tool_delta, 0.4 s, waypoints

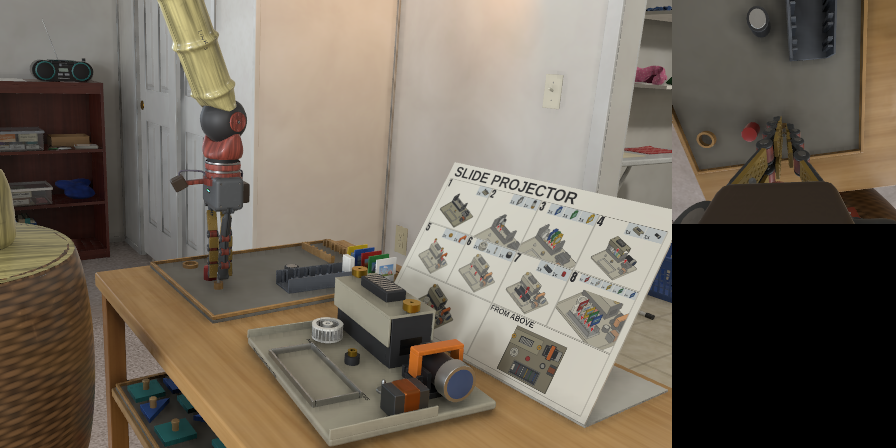R -197 391 1169, -1 100 0, 45 0 -89, 5. Base. Camera 435, 1 24 97, 100 -5 0

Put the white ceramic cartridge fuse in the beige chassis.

R501503478500500500495 B500500500
